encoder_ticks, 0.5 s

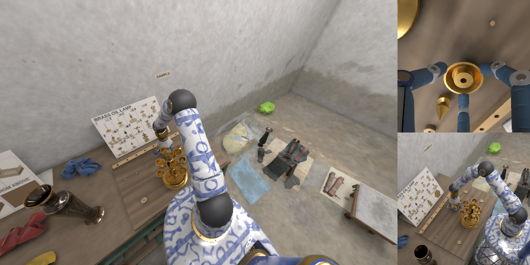R joints 17 50 18 100 -25 34 17, 537 -34 53, 0 0 -100, 100 -3 0, 53, tips 0 -35 146, 30 17 146, -30 17 146. Torso joints 583. Base. Camera 3 104 825, 53 -40 -75, -60 -80 0
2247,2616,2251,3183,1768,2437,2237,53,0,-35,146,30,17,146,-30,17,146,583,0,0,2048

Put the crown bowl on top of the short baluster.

2316,2483,2304,3186,1828,2567,2161,38,0,-32,145,26,15,145,-26,15,145,583,0,0,2048
